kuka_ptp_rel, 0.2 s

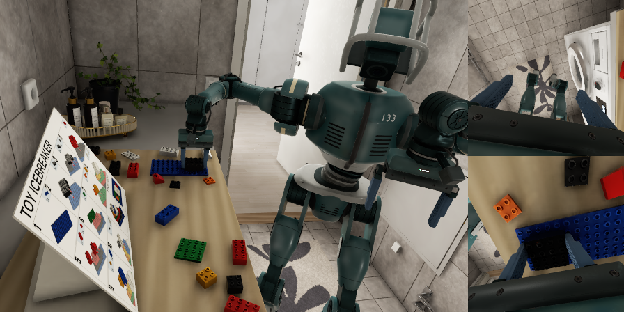R joints 96 129 -97 132 -94 91 -25, 170 -484 42, -1 1 -100, 47 -88 -1, 62. L joints 116 26 -94 94 -67 96 -112, 438 79 222, 0 0 -100, 0 -100 0, 110. Torso joints 375. Base. Camera 1032 -122 562, -86 -23 -45, -31 94 12

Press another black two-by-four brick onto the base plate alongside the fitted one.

R: PTP_REL {A1 -0.29, A2 -0.16, A3 -1.35, A4 -0.32, A5 -0.84, A6 -1.28, A7 -0.08}
R: GRIP(53.9)
L: PTP_REL {A1 -0.03, A2 -0.22, A3 -0.03, A4 -0.24, A5 -0.01, A6 0.03, A7 -0.03}
